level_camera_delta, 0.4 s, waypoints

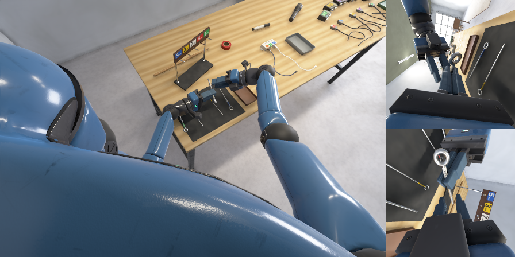R 109 656 535, -82 53 22, -55 -83 -7, 27. L 93 669 488, 86 4 50, -2 100 -6, 6. Camera 772, 0 91 41, 100 0 0

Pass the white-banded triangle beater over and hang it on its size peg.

R543483498523484490500 L501492520495491492495
